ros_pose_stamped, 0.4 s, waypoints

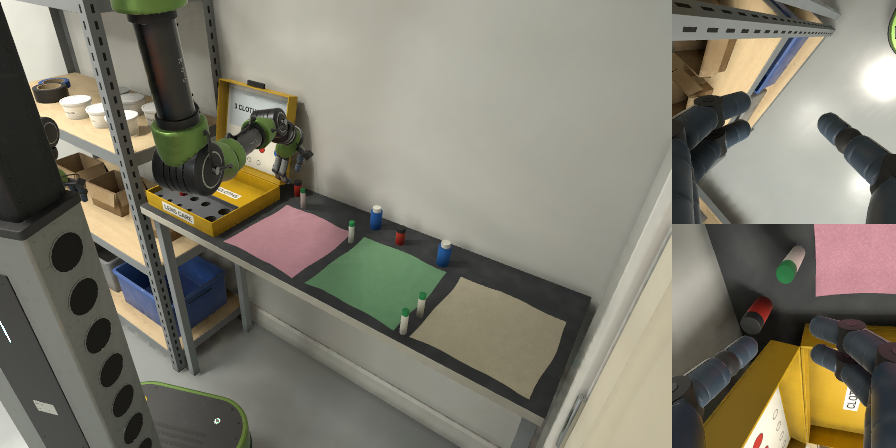R 571 -254 110, 29 8 -95, -89 39 -24, 39, tips 0 -29 146, 12 27 146, -12 27 146. L 269 251 82, 47 8 -88, -87 -15 -48, 50, tips 0 34 145, 12 -32 147, -12 -32 147. Base. Camera -578 -662 718, 82 19 -54, 24 -97 2
right_pose: {position: {x: 0.5715, y: -0.2544, z: 0.1099}, orientation: {x: -0.551, y: 0.820, z: -0.048, w: 0.146}}
right_gripper: {position: 0.0386}
right_thumb: {thumb_x: 0.0000, thumb_y: -0.0285, thumb_z: 0.1455}
right_index: {index_x: 0.0115, index_y: 0.0270, index_z: 0.1464}
right_middle: {middle_x: -0.0115, middle_y: 0.0273, middle_z: 0.1465}
left_pose: {position: {x: 0.2689, y: 0.2505, z: 0.0822}, orientation: {x: -0.741, y: 0.624, z: -0.158, w: 0.189}}
left_gripper: {position: 0.0496}
left_thumb: {thumb_x: 0.0000, thumb_y: 0.0342, thumb_z: 0.1454}
left_index: {index_x: 0.0115, index_y: -0.0325, index_z: 0.1467}
left_middle: {middle_x: -0.0115, middle_y: -0.0325, middle_z: 0.1467}
base: {forward: 0.0000, left: 0.0000, turn_left: 0.000}

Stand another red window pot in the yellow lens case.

right_pose: {position: {x: 0.6173, y: -0.2606, z: 0.0813}, orientation: {x: -0.550, y: 0.817, z: -0.057, w: 0.164}}
right_thumb: {thumb_x: 0.0000, thumb_y: -0.0289, thumb_z: 0.1454}
right_index: {index_x: 0.0115, index_y: 0.0271, index_z: 0.1464}
right_middle: {middle_x: -0.0115, middle_y: 0.0269, middle_z: 0.1464}
left_pose: {position: {x: 0.2688, y: 0.2505, z: 0.0821}, orientation: {x: -0.741, y: 0.624, z: -0.158, w: 0.189}}
left_gripper: {position: 0.0499}
left_thumb: {thumb_x: 0.0000, thumb_y: 0.0344, thumb_z: 0.1454}
left_index: {index_x: 0.0115, index_y: -0.0328, index_z: 0.1468}
left_middle: {middle_x: -0.0115, middle_y: -0.0328, middle_z: 0.1468}
base: {forward: -0.0001, left: -0.0001, turn_left: 0.000}
